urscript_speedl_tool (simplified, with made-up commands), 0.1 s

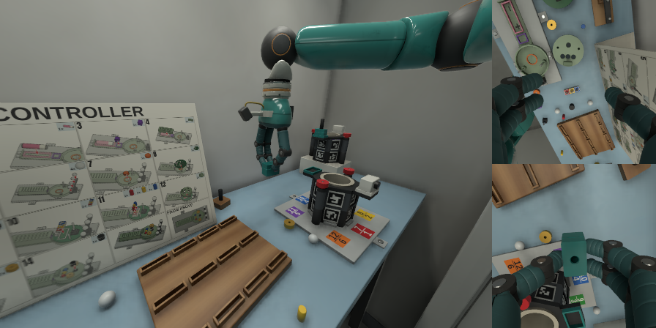R 62 136 377, -1 100 0, -43 -1 90, 16, tips 0 -17 144, 12 17 146, -12 17 146. L -380 0 47, 0 100 0, -28 0 96, 62, tips 0 40 145, 12 -39 146, -12 -39 146. Base. Head -46 20. Camera 290, 0 34 94, 100 0 0

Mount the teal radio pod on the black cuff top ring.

right: speedl(in_tool([-0.196, -0.018, -0.074, 0.05, -0.02, -0.28]), a=5)
right: rq_move(252)
right: set_thumb([0.000, 0.000, 0.000])
right: set_index([0.000, 0.000, 0.000])
right: set_middle([0.000, 0.000, 0.000])
left: speedl(in_tool([0.000, 0.000, 0.000, 0.00, 0.00, 0.00]), a=5)
left: rq_move(128)
left: set_thumb([0.000, 0.000, 0.000])
left: set_index([0.000, 0.000, 0.000])
left: set_middle([0.000, 0.000, 0.000])
set_base([0.000, 0.000, 0.00])
set_head([0.00, 0.00])
